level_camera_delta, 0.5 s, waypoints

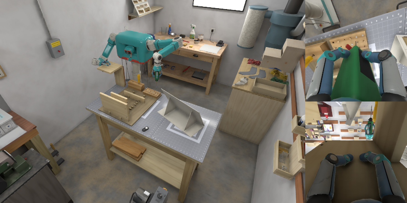R -474 891 1693, 86 -2 -52, 35 -71 61, 22, tips 0 -17 122, 18 0 123, 0 18 122, -18 0 123. L 46 922 1532, -1 100 0, 100 1 -3, 35, tips 0 23 121, 24 0 122, 0 -26 122, -24 0 122. Base. Camera 2123, 0 63 77, 100 0 0

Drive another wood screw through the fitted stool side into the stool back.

R500500500500500500485t500530479i458499460m500459461r542499459 L504532502500500500485t500471481i458500467m500543466r541500467
